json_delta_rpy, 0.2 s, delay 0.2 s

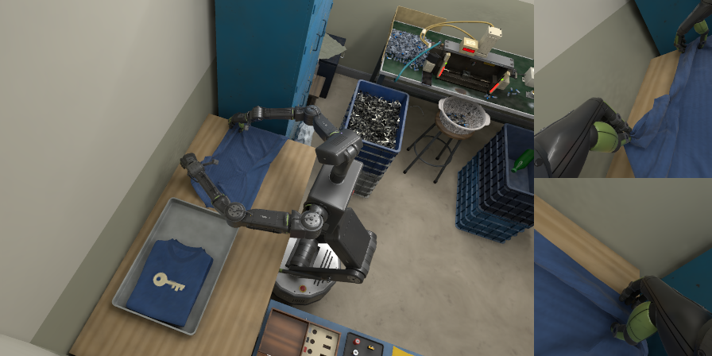R 669 -318 821, 10 -1 -99, 99 0 10, 40, tips 15 20 124, 21 74 125, 4 75 125, -13 73 122, -28 74 109. L 708 86 920, 13 -12 -98, -75 64 -18, 0, tips 14 -40 125, 22 -51 126, 3 -50 126, -13 -47 122, -28 -49 109. Base. Camera 50 928 2490, 16 -52 -84, -90 -42 9

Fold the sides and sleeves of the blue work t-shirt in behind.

{"right": {"position": {"x": -1.6, "y": 0.4, "z": 5.4}, "rotation": {"roll": 0.1, "pitch": -1.5, "yaw": 0.0}, "grip": 0.39, "thumb": {"thumb_x": -1.5, "thumb_y": -17.7, "thumb_z": 4.4}, "index": {"index_x": 0.0, "index_y": 7.5, "index_z": 1.8}, "middle": {"middle_x": 0.0, "middle_y": 3.5, "middle_z": 1.8}, "ring": {"ring_x": 0.0, "ring_y": 3.8, "ring_z": 0.0}, "little": {"little_x": -0.1, "little_y": 3.8, "little_z": 0.0}}}
